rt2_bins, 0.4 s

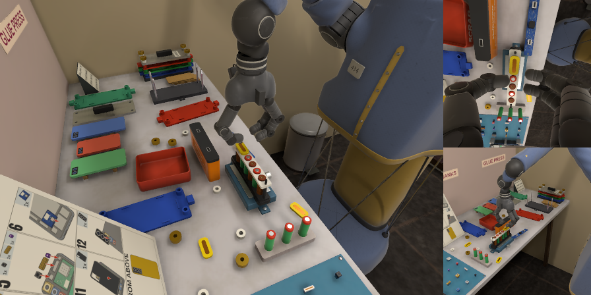R 613 95 134, -1 0 -100, -100 -3 1, 25, tips 0 -25 159, 15 23 160, -15 23 160. Camera 842 523 530, -26 -70 -66, -93 37 -2

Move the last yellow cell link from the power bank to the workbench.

0 132 120 117 128 128 122 212 128 128 128 128 128 128 128 128 128
